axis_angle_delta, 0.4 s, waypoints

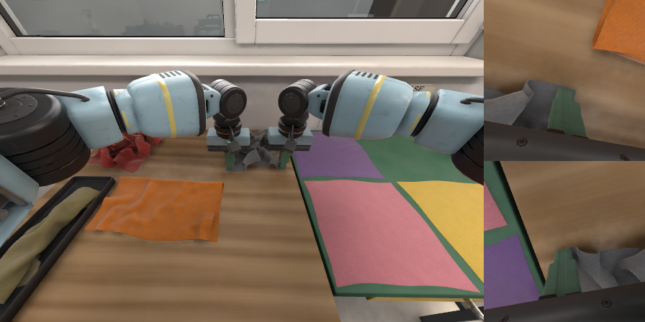R 624 -128 794, 1 1 -100, 2 100 1, 0. L 620 35 794, 0 1 -100, 1 100 1, 0. Base. Head 0 42. Camera 246 0 1149, 74 0 -67, 0 -100 0

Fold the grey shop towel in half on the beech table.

right position: -0.2 -0.1 -0.1; rotation: -0.04 0.74 0.67 0.9
left position: -0.1 2.0 -0.2; rotation: 0.66 0.50 0.56 0.5; gripper: 0.0
base: 0.0 0.0 0.0
head: 0.2 0.2
